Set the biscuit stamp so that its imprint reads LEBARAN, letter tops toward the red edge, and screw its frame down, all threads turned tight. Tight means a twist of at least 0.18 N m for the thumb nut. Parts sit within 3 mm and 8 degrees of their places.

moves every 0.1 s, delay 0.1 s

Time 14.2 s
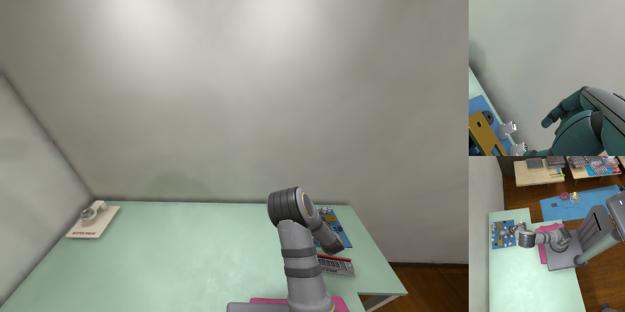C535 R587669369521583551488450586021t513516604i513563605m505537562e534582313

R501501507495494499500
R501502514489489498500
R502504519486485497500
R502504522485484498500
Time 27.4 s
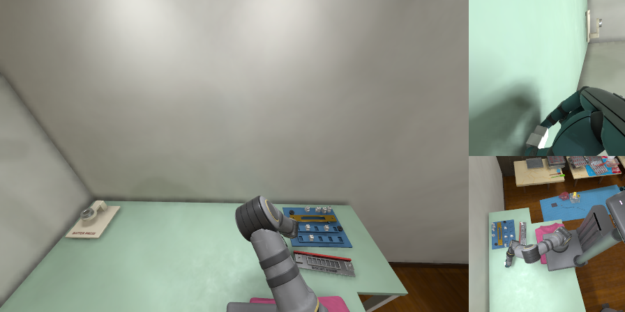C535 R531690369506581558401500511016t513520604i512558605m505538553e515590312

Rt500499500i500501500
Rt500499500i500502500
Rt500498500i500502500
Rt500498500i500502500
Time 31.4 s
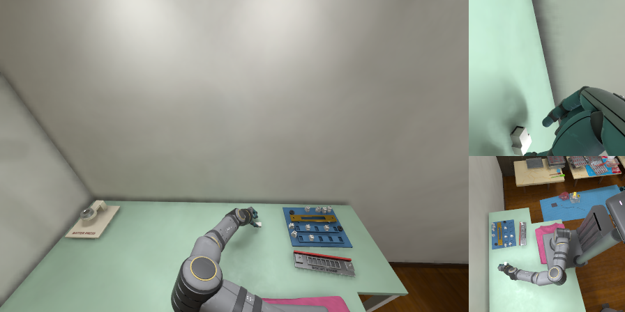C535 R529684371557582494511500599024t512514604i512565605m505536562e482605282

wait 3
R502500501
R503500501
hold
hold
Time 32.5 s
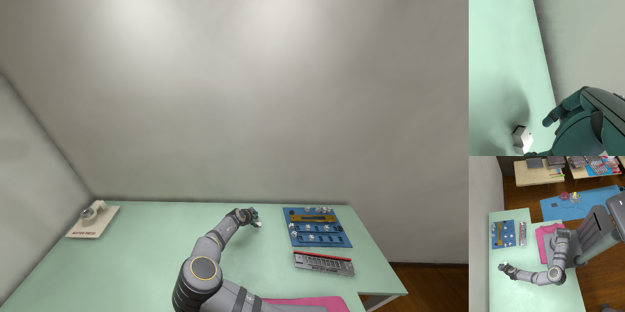C535 R530686371557582493512500599024t512514604i512565605m505536562e482607283

R502515501500502501500
R501509500
R502504500
hold
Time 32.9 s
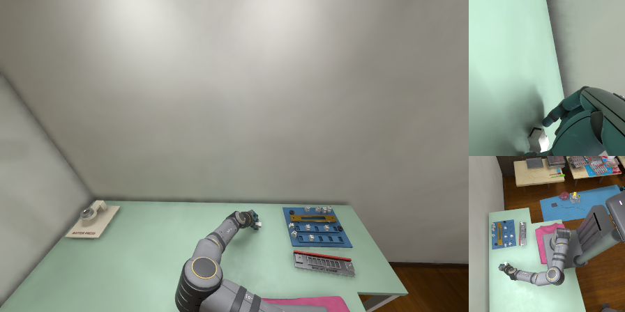C535 R530690371556582492513500599024t512514604i512565605m505536562e482610284

Ri501500500
hold
R501500500t501505500i501494500
R500500501i500495500
Ri500495500
Rt500504500i500494500
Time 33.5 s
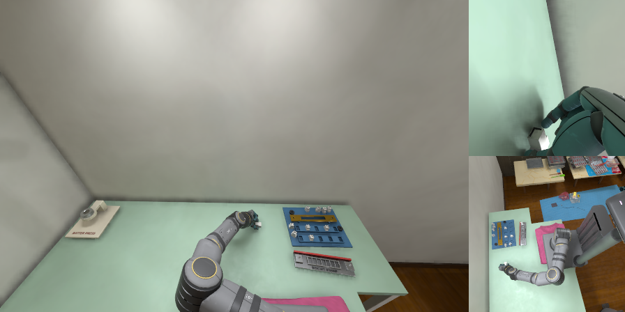C535 R530690371556582492513500599018t512518604i512561606m505536562e482610285

Rt500504500i500494500
Rt500504500i500494500
R501500500t500504500i500493500
Rt500504500i501493500
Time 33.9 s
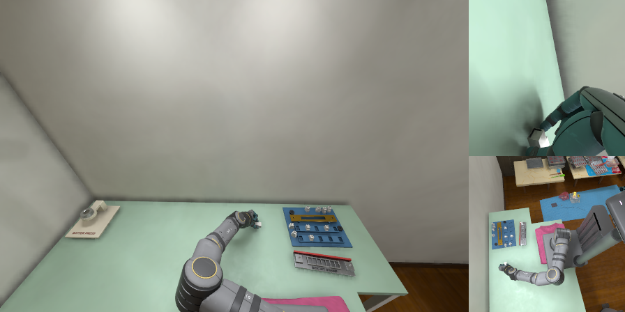C535 R530690372556582492513500599012t512522604i512556606m505536562e482610285

Rt500504500i501492499
Rt500504500i501492499
R501496500t500504500i501493500
R502488500500500502500t500501499i500497499
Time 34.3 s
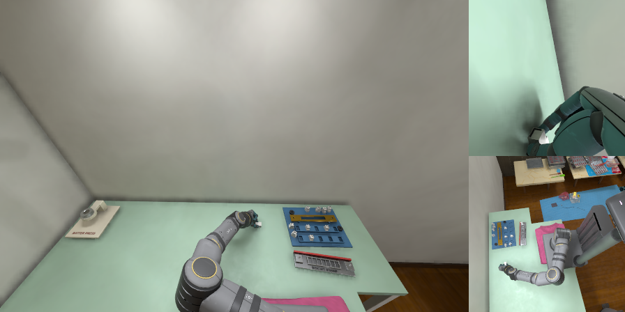C535 R530690371556582492513500599006t512525605i513550606m505536562e482609285

R502484500501500506500t501505498i501494497m500500499
R503488500501500513500t501507498i501494497m500500497
R504493500502500518500t501506499i501496499
R504495500502500521500m500500497
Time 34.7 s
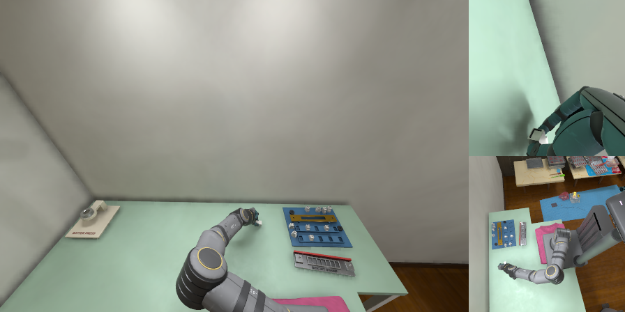C535 R530686371544589494513500599005t513525604i513549605m505537560e487596288

R504495500502500521500i501496499m500500497
R503496500502500521500t500504499i500495498
R503496500503500521500
R503495500503500521500t501505499i501494498m500500499
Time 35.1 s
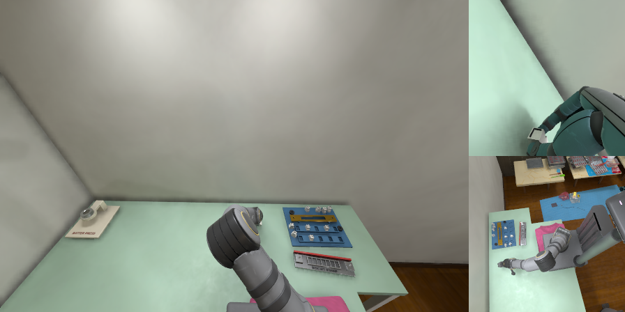C535 R530685371519598497513501599005t513525604i513549605m505537557e507578298

R503494500503500521500t501507498i501493498m500500498
R504495500502500522500t501508498i501492498
R504496500502500522500t501509497i502491497m500500498
R504496500503500522500t501510497i502490496m500500498
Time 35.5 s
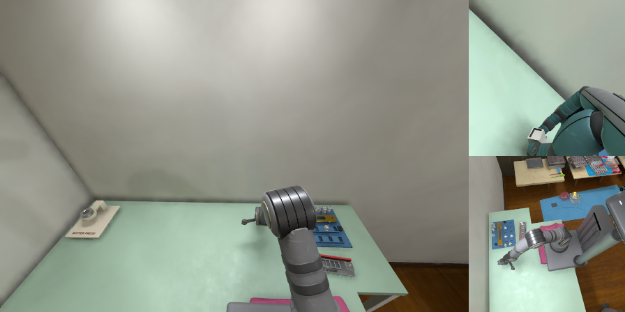C535 R531683371496600500513501599005t513525604i513549606m505537555e528570303

R503497500503500522500
R503498499502500522500m500501498
R503499499502500522500
R503499499502500522500
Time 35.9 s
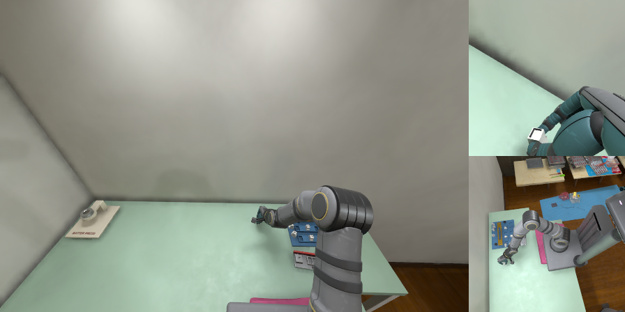C535 R531682371466594504513500599005t513526604i514548605m506538553e561573303

R503500499502500522500
R503501498502500522500
R503503498502500522500
R503504498502500522500
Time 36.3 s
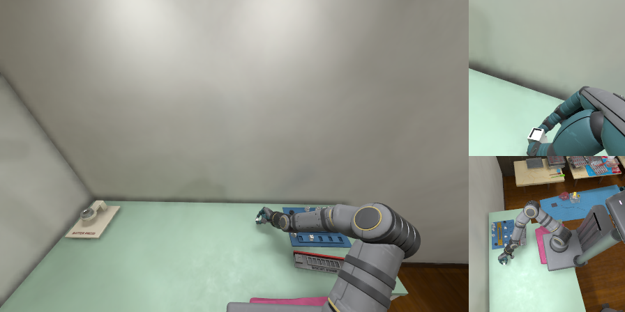C535 R531681371442581507513500599005t513526604i514548605m506538553e585587297

R503505499502500522500
R503504500503500522500
R503506500503500519500
R502509500502500514500i501492497
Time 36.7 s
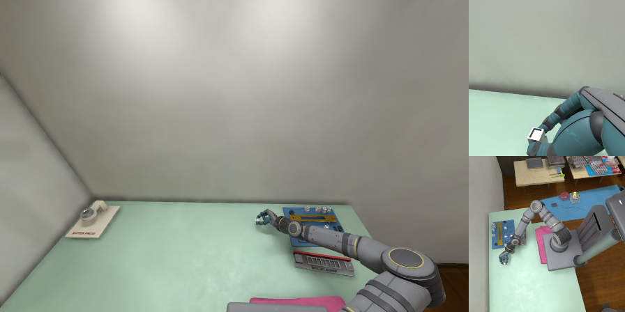C535 R531682371422562510513500599005t513526604i514548605m506538553e602615283

R500510500501500508500t501508498i501493498
Rt501505499i500496499
Rt501504499m500500502
R500501500m500499502
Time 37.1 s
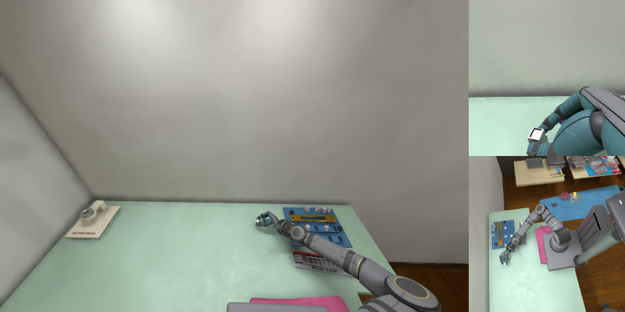C535 R531685371418557510513500599005t513526604i513549606m506538553e603626279

Rm500499503
hold
R500502500
R500503500
R500504500
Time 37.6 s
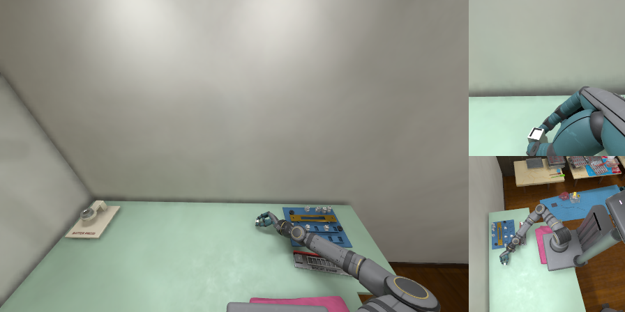C535 R531685371418557510513500599005t513525604i513549606m506537556e603627279

R500504500
R500504500
hold
R500501500
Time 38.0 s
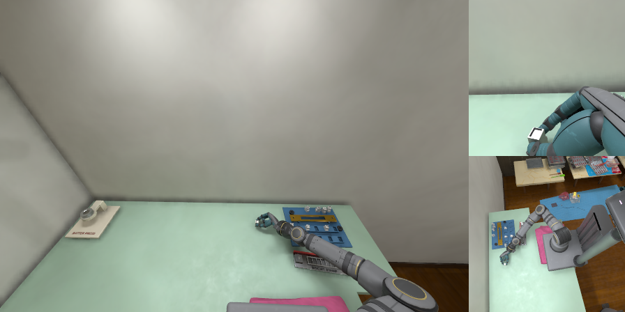C535 R531687371418557510513500599005t513525604i513549606m506537556e602628279

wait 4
R499500500
hold
hold
hold
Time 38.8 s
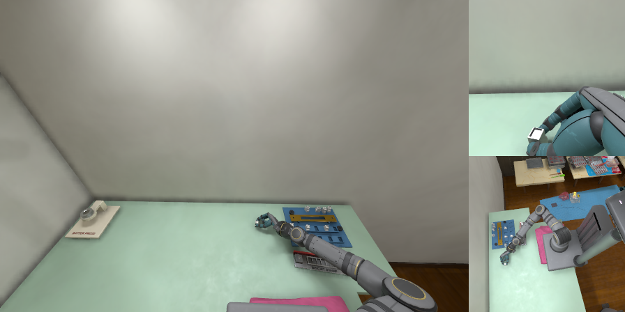C535 R531687371418557510513500599005t513525604i513549606m506537556e602628279

Rt500503499i501496499
Rt500501500i500499500
Rt500499500i500501500
Rt500499500i500501500
Rt500498500i500502500
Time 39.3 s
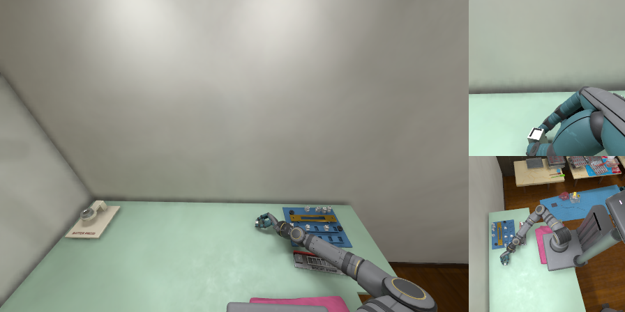C535 R531687371418557510513500599007t513524604i513550606m506537556e602628279

Rt500497500i499503500
Rt500494500i499507500m500500501
Rt500490500i500512499m500499503
Rt500493500m500500504
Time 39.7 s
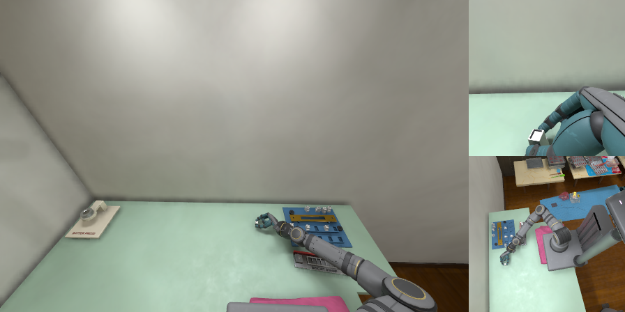C535 R531687371418557510513500599011t513521604i513554606m506537556e602628279

Rt500497500m500500504
Ri500502500m500500503
Rm500500502
hold
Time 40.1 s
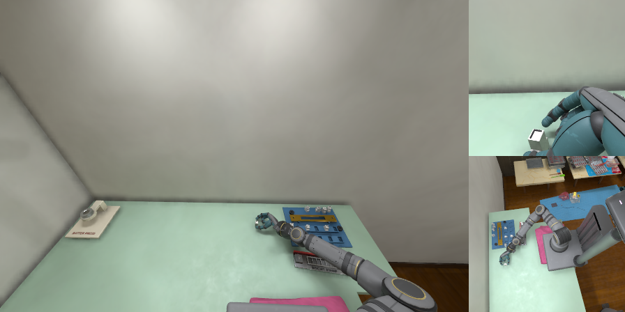C535 R531687371418557510513500599022t513515604i513563605m506536562e602628279

Rm500500501
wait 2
R499498501
R499491500
R499484500500500498500
R499485500499500492500
R498490500498500485500
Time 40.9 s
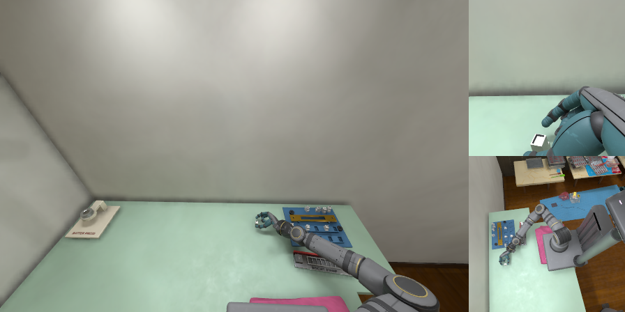C535 R530683371419558510513500599022t513515604i513563605m506536562e602619282

R497494501497500481500e466414543
R497495501497501479500
R498495501497501479500
R499495501498500479500
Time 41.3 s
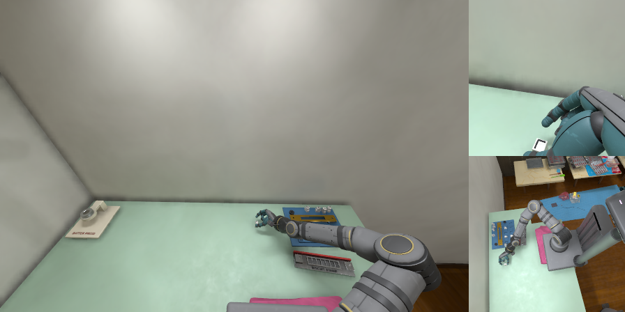C535 R530682370435576508513501599022t513515604i513563605m506536562e587589297

R499496501498500479500
R498497501497500478500
R497496501497501478500
R497496501497500478500
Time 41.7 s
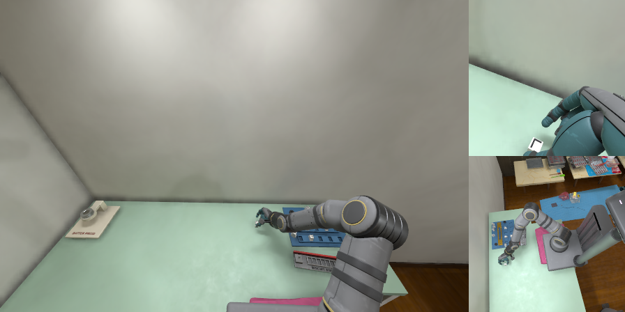C535 R530682371455589506514501599022t513515604i513563605m506536562e569576302

R497498500497500479500
R497500500497500479500
R496501500497500479500
R496500501497500480500
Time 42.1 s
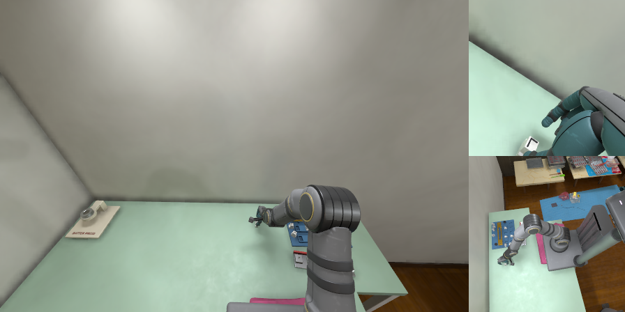C535 R530681371484599502514500599022t513515604i513563605m506536562e538568303

R497499501498500486500
hold
hold
hold
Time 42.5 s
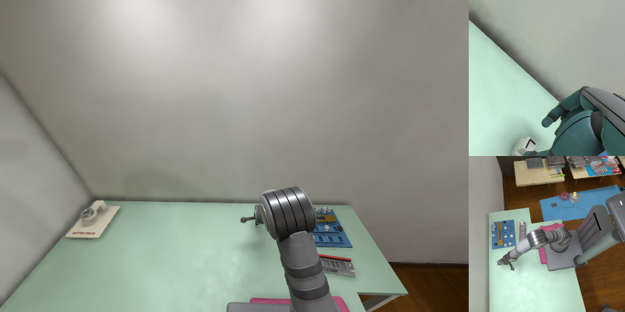C535 R530681371499600500515500599022t513515604i513563605m506536562e526569301

hold
hold
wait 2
R501501500
hold
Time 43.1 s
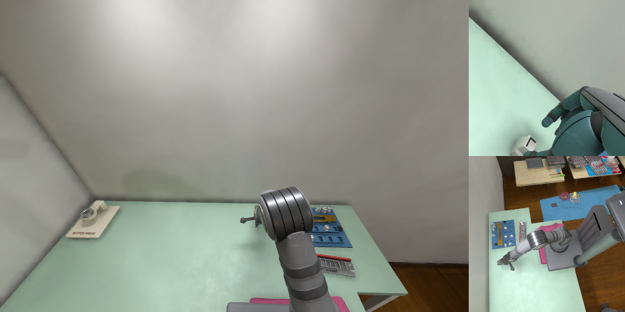C535 R529681371499600500514500599022t513515604i513563605m506536562e526569301

R501500500
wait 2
R501505499t500505500i500496500
R501511499500499500500
R501514499500498500500i500496500
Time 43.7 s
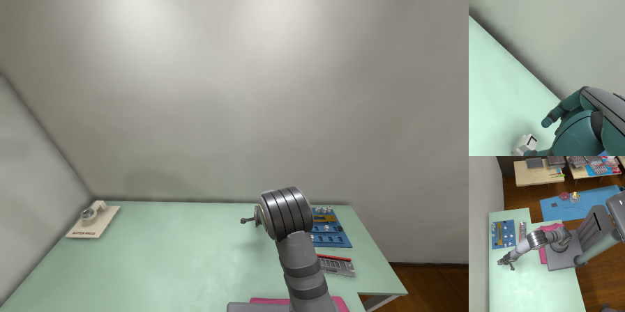C535 R530683371499600500514500599017t513518604i513561605m506536562e526570302

R501512499500498500500t500504500i500496500
R500507499500498500500t500504500i500496500
Rt500504500i500496500
R501500500t500504500i500496500
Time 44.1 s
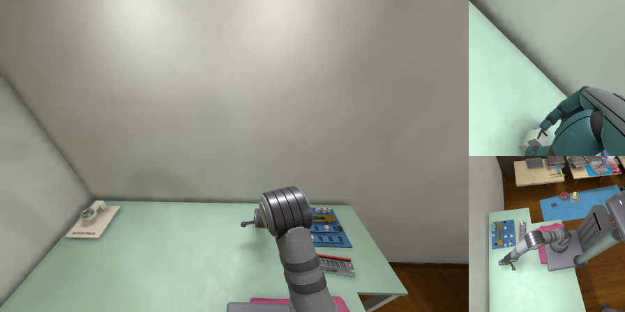C536 R529688368500600500511500599011t513523604i513556605m506536562e527573302

Rt500504500i500496500
Rt500504500i500496500
R500498500t500504500i500496500
R500488500t499504500i500496500
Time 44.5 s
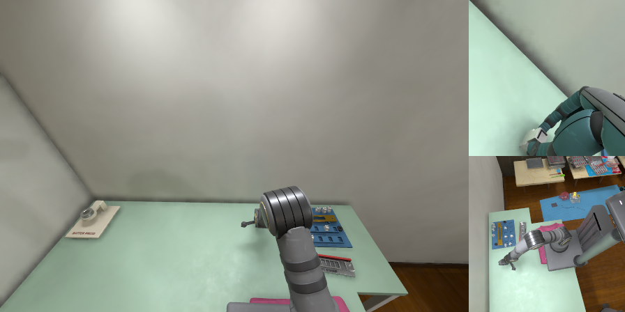C535 R530686370500600500512500599005t513527605i513552605m506536562e527572304

R501479500501501500500t500502499i500498499
R501476500504506500500t500506498i501494498m500500499
R502479499508512501500t501510497i502491497m500500497
R504482498511517502500t501510497i502490497
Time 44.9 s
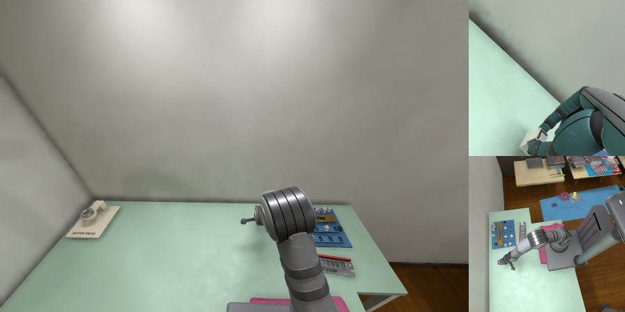C535 R530679370500600503516497599004t513527604i513551605m506536562e526568300

R507483497512518503500t501510497m500500497
R511485497512518503500t501510497i501490497m500500497
R514487496512518504500
R517489496512518504500m500500497
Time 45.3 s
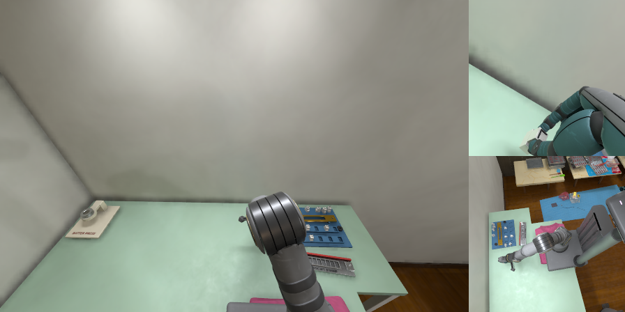C535 R533672370498598521541482589003t513528604i513551605m506536557e518566293

R519491496513518504500
R520493496513518504500
R521495495512518505500m500500498
R521496495512518505500
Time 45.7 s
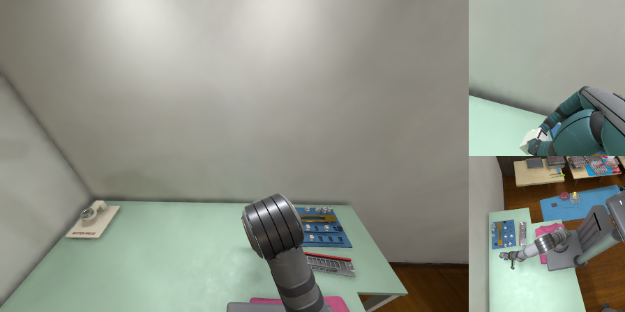C535 R539670369499594535560472575003t513528604i513551605m506537555e518566293

R521497496512518505500
R521498496510519506500m500501498
R523498496508519507500
R524497496505520507500
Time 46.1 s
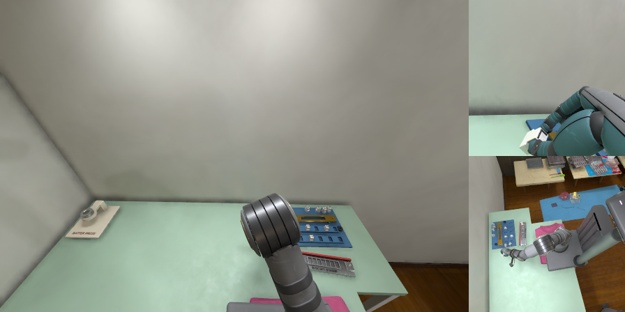C535 R548668367503587549580469552003t513528604i513551605m506537553e517567294

R525496496503520507500
R525496496501521508500
R525496496500521508500
R525497495500521508500
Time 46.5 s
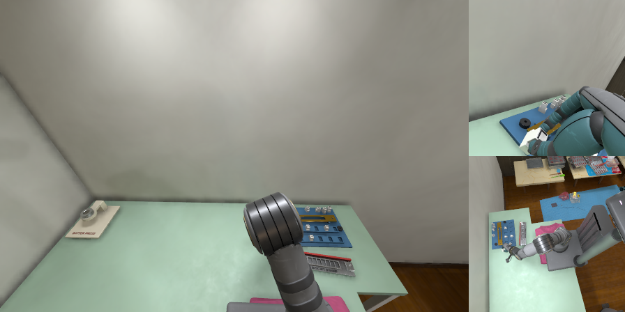C535 R558667365507586550593476527003t513528604i513551605m506538552e519567294

R524497494500520508500
R524498493500520508500
R524498492500521509500
R524499490500521508500
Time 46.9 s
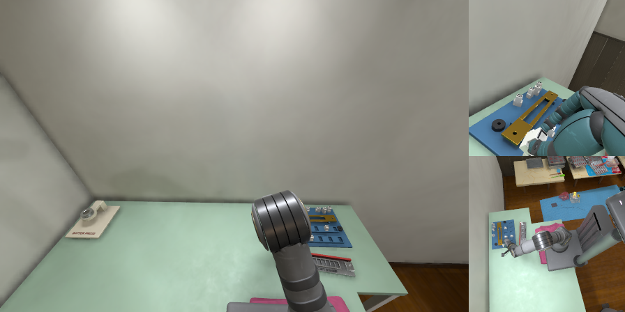C535 R566666363511587548599487501003t513528604i513551605m506538552e523565295

R523499488499521508500
R521500487499521508500
R521500486499521508500
R520501485499521508500
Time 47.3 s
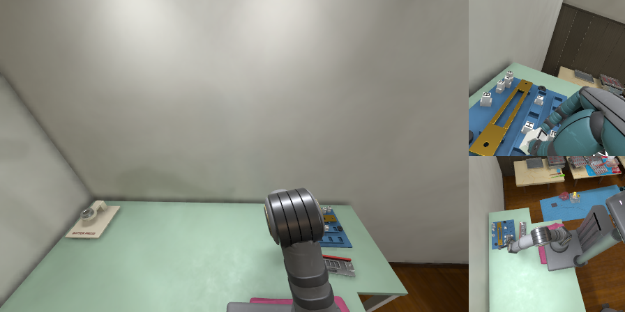C535 R574666358514588544597496478003t513528604i513551605m506538552e527564296

R519501484498520508500
R517502483498520508500
R517502483498521508500
R517502483498521508500
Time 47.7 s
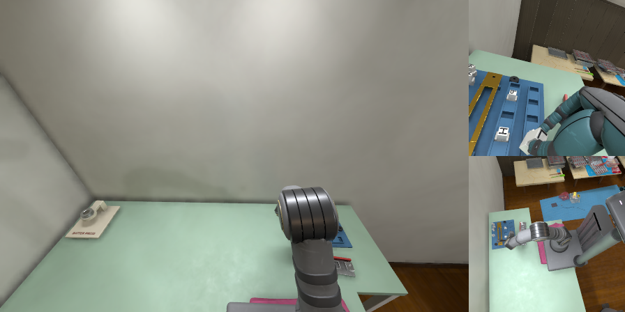C535 R581667351516591538586506449003t513528604i513551605m506538552e534564297

R517502482499521508500
R516503482499521507500
R516503482499521507500
R517503482499521507500
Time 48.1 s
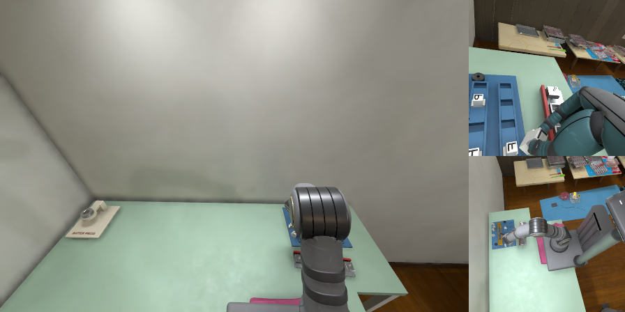C535 R587668344517593532568513428003t513528604i513551605m506538552e540564298

R517502482499521506500
R517502482499521506500e520502501
R516502482499521506500e525502499
R516503482498521507500e529502499
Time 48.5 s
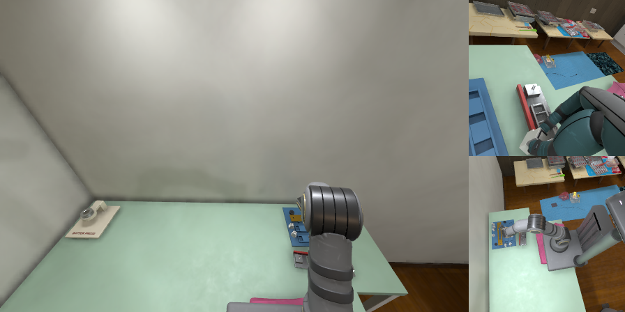C535 R593669337517595527544517412003t513528604i513551605m506538552e547564298

R515502484497521507500e530504499
R514503486495520508500e531507501
R513502488493519509500e531511501
R512502489492518510500e532514501
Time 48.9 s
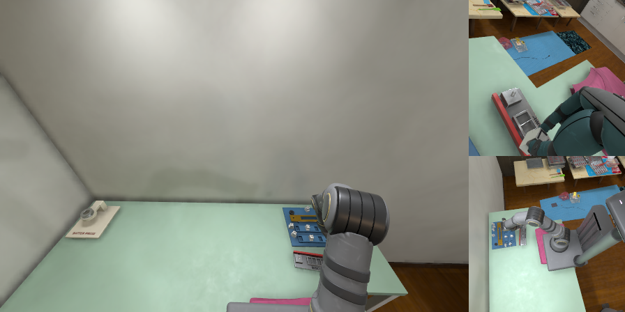C535 R598670331513598517518514403003t513528604i513551605m506538552e559567298

R511502490492518509500e533516501
R510502492492518509500e533518501
R509503493492517509500e532520501
R508506493493513507500e526518500
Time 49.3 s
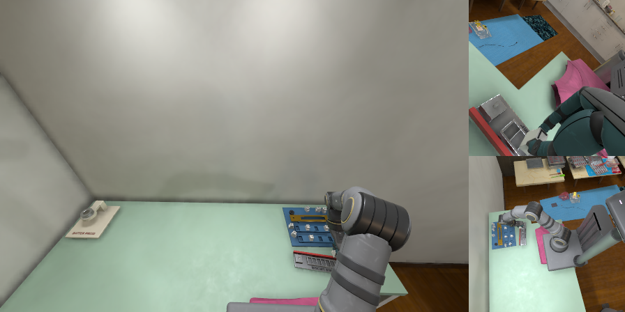C535 R601671328505600506496506400003t513528604i513551605m506538552e568571298

R507509493496509504500t502510497e518514500
R504507495e509508500
R502504498
R501500500500500500500
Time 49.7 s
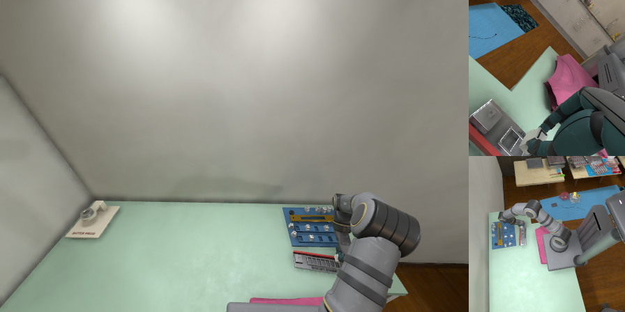C535 R603673325500600500486500401004t514528604i513551605m506538552e575577298

hold
hold
R505504497499500501500e507505499
R509508495498499502500e513509498
R508507495e511508498
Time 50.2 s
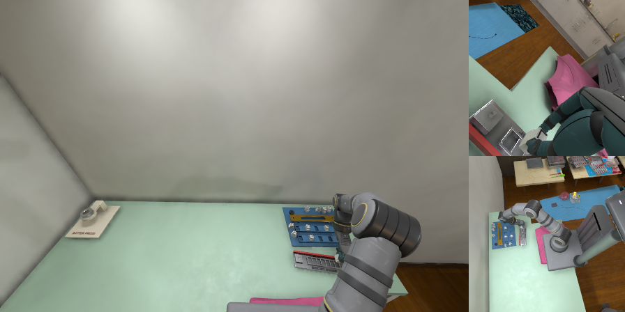C535 R604674324499600500486499401004t514528604i513551605m506538552e578579298

Re505504499
hold
hold
hold
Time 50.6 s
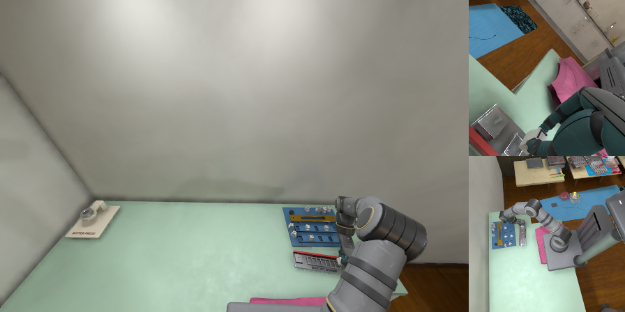C535 R606675324498600499486498401004t514528604i513551605m506538552e579579297

hold
hold
R500499501
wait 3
R500500500
R499502500
R499504500e504502499
R499505500e506504498
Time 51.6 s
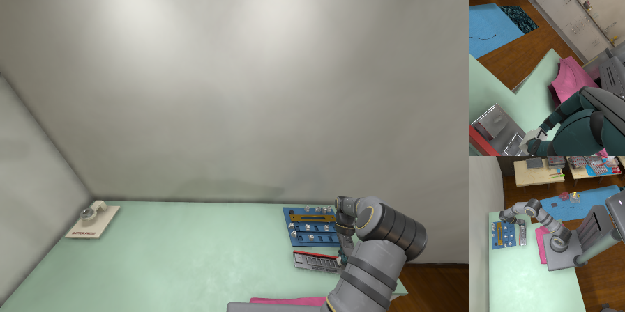C535 R606676324498600499486498401004t514528604i513551605m506538552e579580297

R500506500e507504497
R501506500e506505498
R500505501e506505498
R500505500e506505498
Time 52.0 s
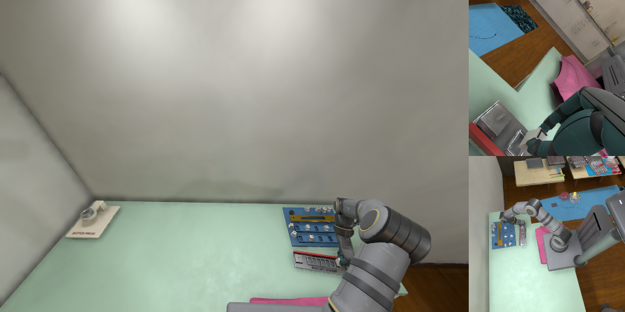C535 R606678324498600499486498401004t514528604i513551605m506538552e582582296

R500505500e506504498
R500506500e504504499
R500506500
R500506500
